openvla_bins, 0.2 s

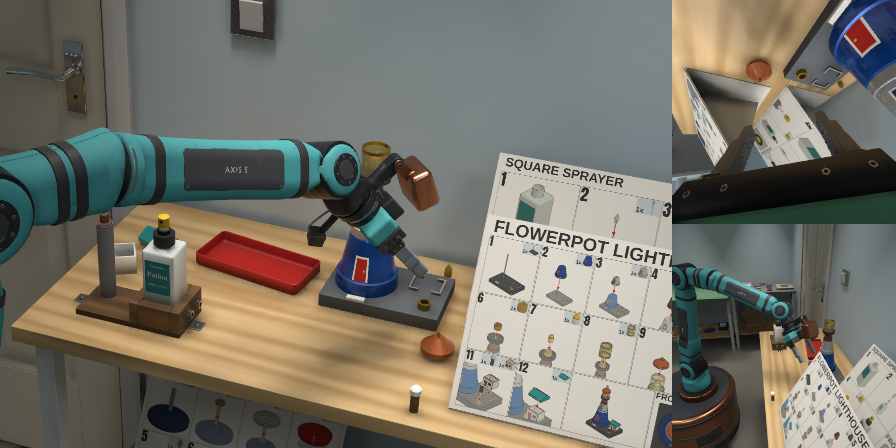R 112 49 1767, 57 57 59, -36 -47 81, 80. Camera 1069, 5 -87 -49

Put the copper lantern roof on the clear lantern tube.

135 161 135 130 145 133 185
